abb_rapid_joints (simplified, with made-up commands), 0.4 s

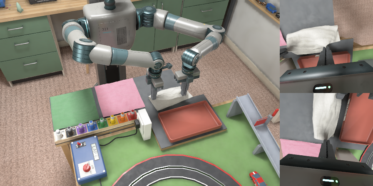R joints 111 2 -108 92 -71 73 -6, 558 96 87, 4 0 -100, 100 -1 4, 2. L joints 88 49 -79 109 90 -99 60, 580 273 79, 3 0 -100, 0 100 0, 3. Torso joints 558. Camera 1376 -290 1130, -62 23 -75, 33 94 1
T_ROB_R: MoveAbsJ [111.3,2.2,-108.2,92.0,-70.8,72.9,-5.7], v10, fine, tool0;
T_ROB_R: g_MoveTo 2.3;
T_ROB_L: MoveAbsJ [88.1,49.2,-78.8,109.3,90.3,-98.7,59.7], v10, fine, tool0;
T_ROB_L: g_MoveTo 2.6;
Set_torso [558.0];

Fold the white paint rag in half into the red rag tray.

T_ROB_R: MoveAbsJ [115.0,2.9,-106.2,93.2,-70.0,74.8,-4.8], v100, fine, tool0;
T_ROB_R: g_MoveTo 0.1;
T_ROB_L: MoveAbsJ [91.6,51.4,-76.2,113.4,92.8,-101.2,61.8], v150, fine, tool0;
T_ROB_L: g_MoveTo 0.0;
